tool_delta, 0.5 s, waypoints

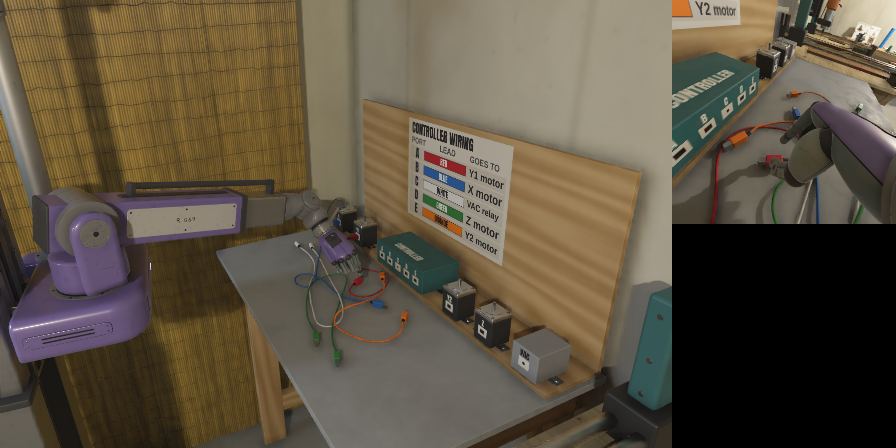R 30 667 1236, 36 91 18, 43 0 -90, 10, tips 15 27 122, 15 68 123, 6 36 87, -9 31 79, -18 32 70. Base. Camera 716, -2 39 92, 100 4 0

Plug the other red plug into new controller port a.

R497500509519500456499t500499500i500500500m500500500r500500499l501500500
